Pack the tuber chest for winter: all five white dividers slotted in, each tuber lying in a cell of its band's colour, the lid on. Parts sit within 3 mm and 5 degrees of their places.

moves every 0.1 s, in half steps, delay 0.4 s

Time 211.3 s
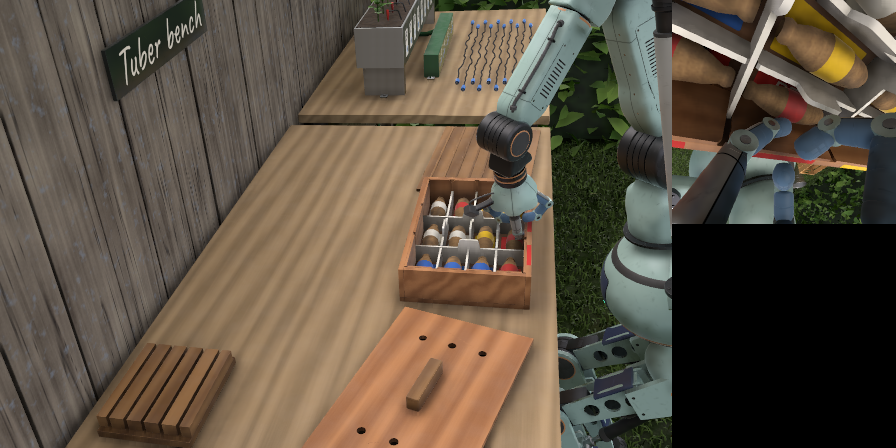C531 R572702563519595523519473594009t500500647i517509609m484509608e614580578

R496504506
R496504506
hold
R496498502t500498502
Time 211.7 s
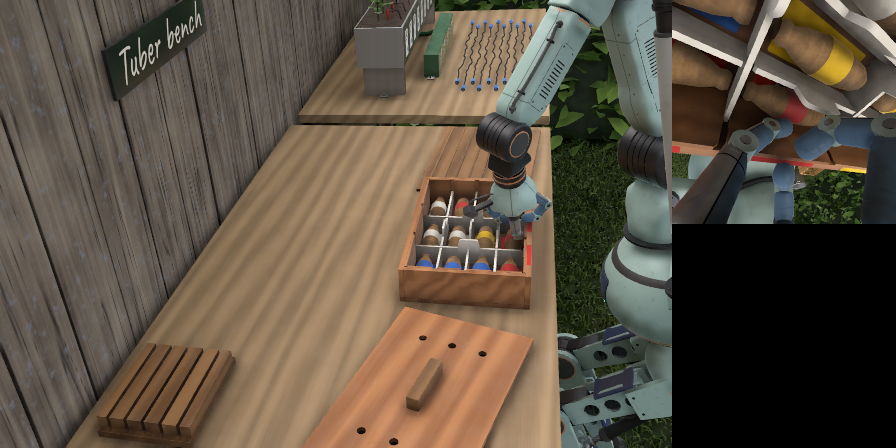C531 R571702563519595523519473594010t500501646i517509609m484509608e613580578

R498492501
Rt500498501
hold
Rt500501499
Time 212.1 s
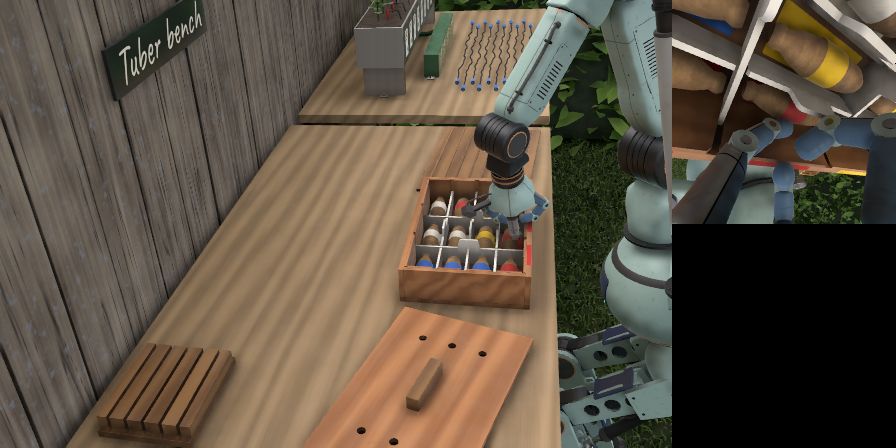C531 R571703564519595523519473594010t500501646i517509609m484509608e613580578

hold
R500500500500498500500
R496494500496494502500
R489490501494488505500
R481494502489476510500
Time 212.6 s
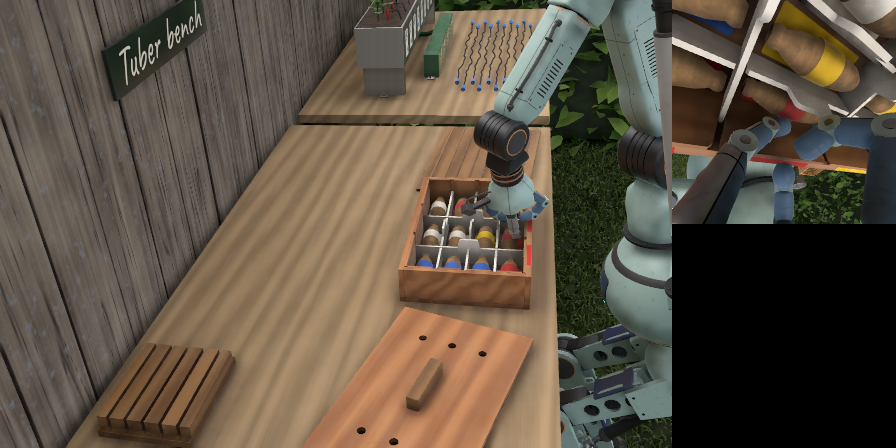C531 R570702564518595523519473594010t500499647i517509609m484509608e614580578

R476500500484468512500
R476504500485470511500
R483504501489478510500
R491502500
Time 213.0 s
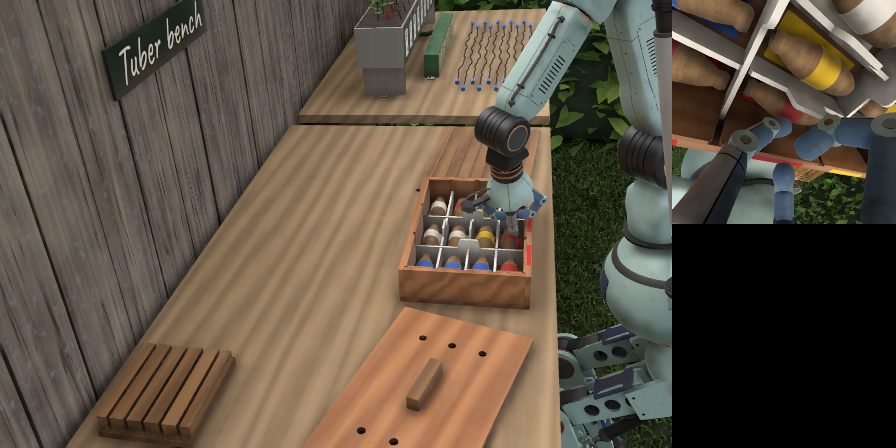C531 R569701564514597521513477596009t500500647i517509609m484509608e616580579

R497502499499498503500
hold
R500500500
hold
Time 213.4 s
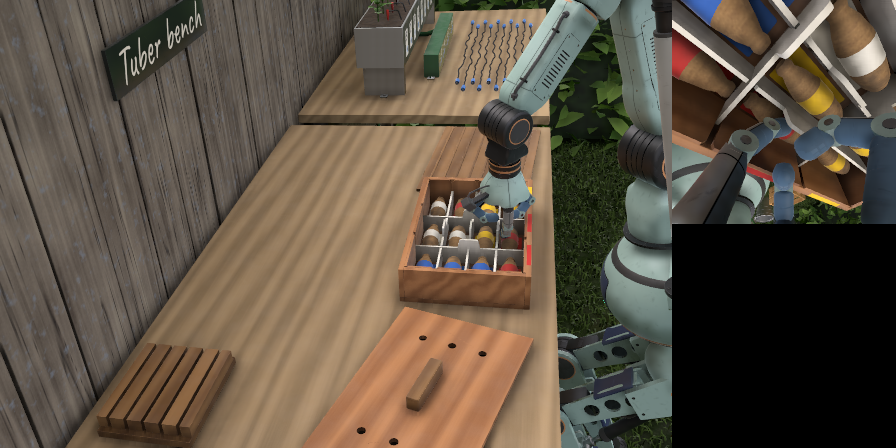C531 R564701564504599514495487599009t500500647i517509609m484509608e620579580

R500502500
R500504500
R500504500
R501504502
R503504501
R504504500
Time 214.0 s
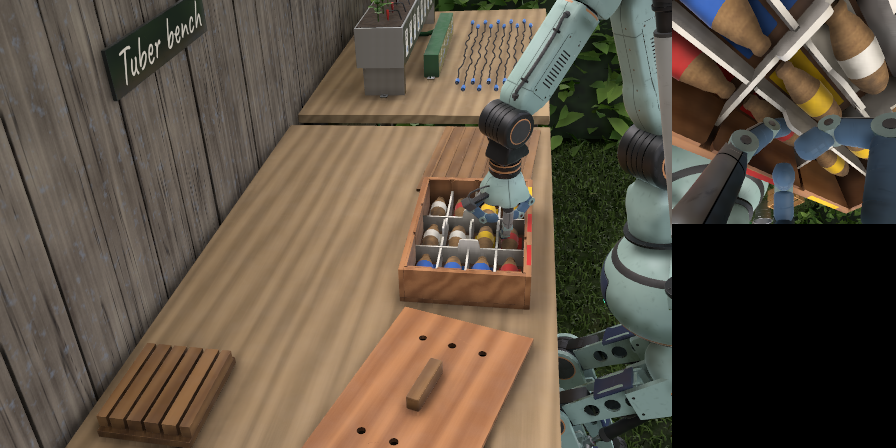C531 R564702564503599514495487599009t500500647i517509609m484509608e619579580

R503498501
R503494501
R500494500
R500498500
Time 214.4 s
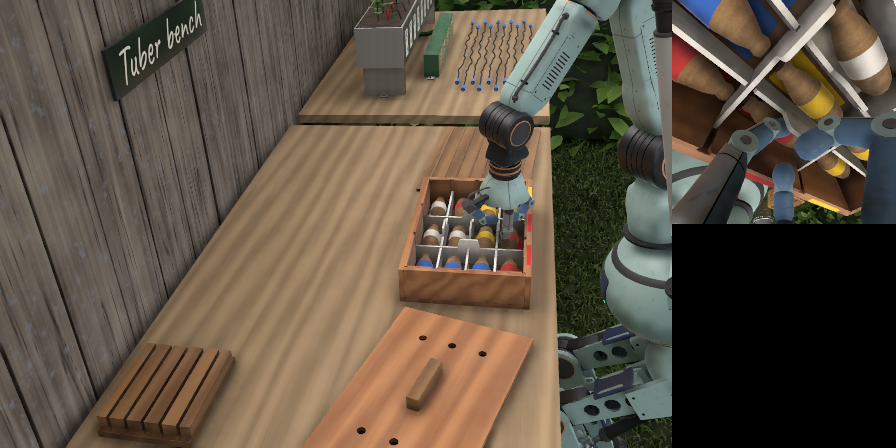C531 R564702564503599514495487599010t500501646i517509609m484509608e619579580

hold
hold
R500488500
R501476502
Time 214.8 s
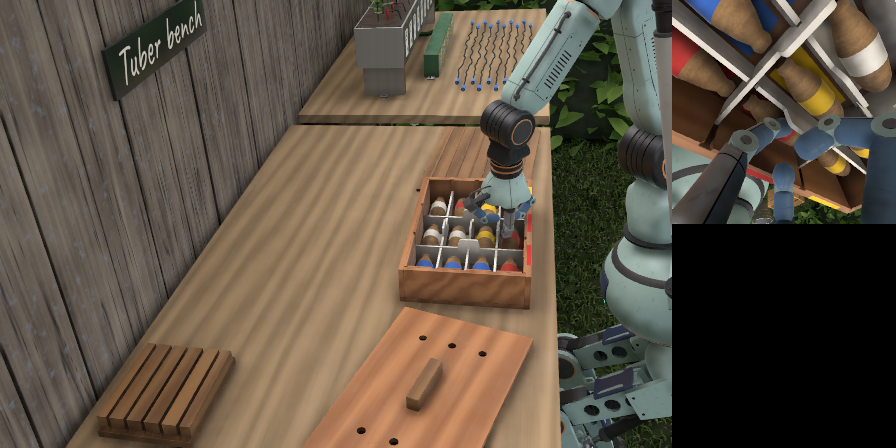C531 R564702564503599514495487599010t500501646i517509609m484509608e620579581

R504462514498496501500
R510458531496492500500
R520484561489482501500
R526518583485472501500
R527530585486470502500
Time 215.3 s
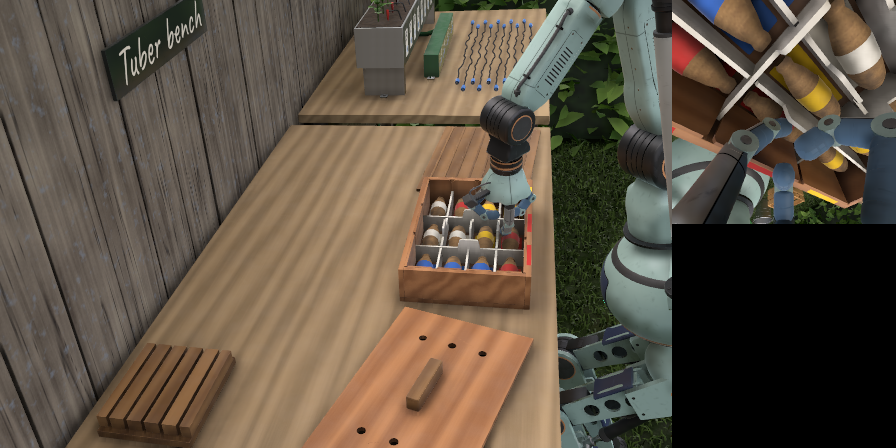C531 R565699564503599514495486599010t500501646i517509609m484509608e622578581

R521526572488476503500
R516520552492484502500
R509514529
R505508511
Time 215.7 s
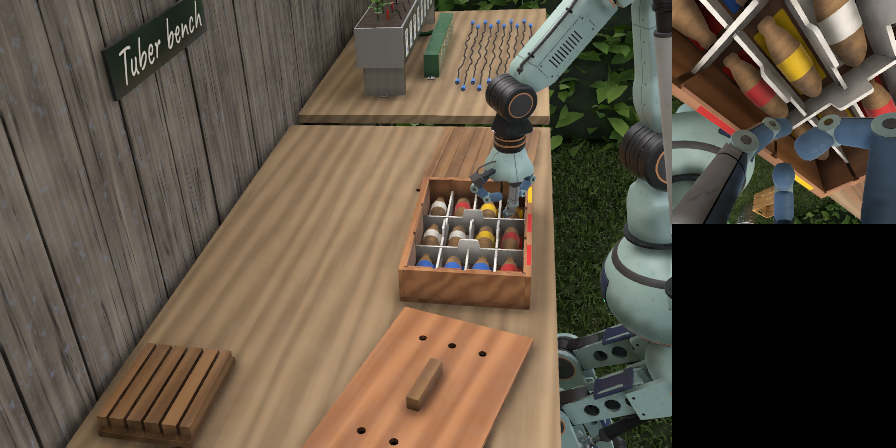C531 R568696577501600506482494598010t500501646i517509609m484509608e633577583

R502502504502498499500
hold
R500500500500500500500
hold
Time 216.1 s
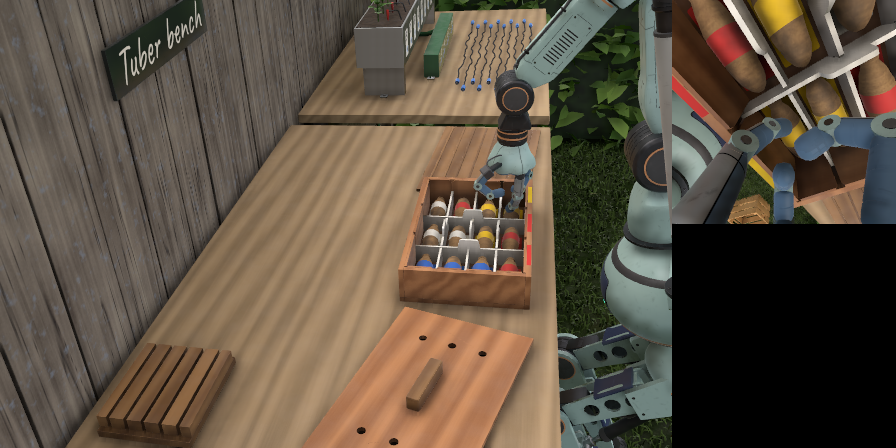C531 R572701588499600499470500596010t500501646i517509609m484509608e634576581

hold
R500504500
R498506501
R498506501
R500506500
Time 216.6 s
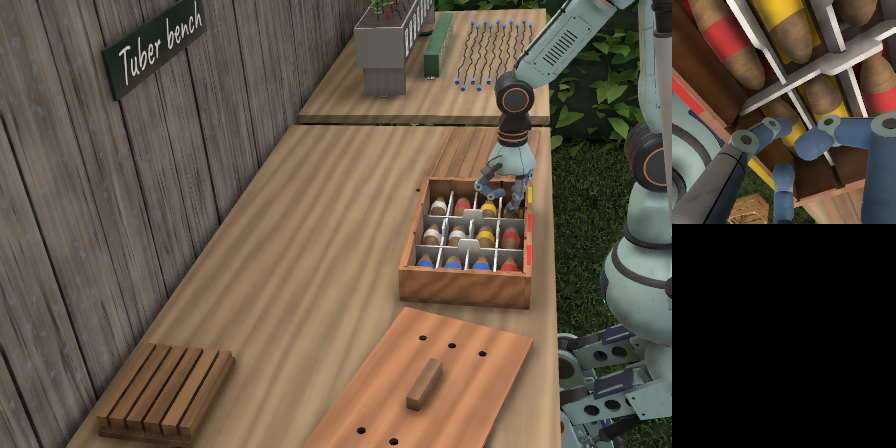C531 R572701589499600500470500595010t500501646i517509609m484509608e634576581

R502504504
R503502505t500499501
R503502505
R503502505t500498501
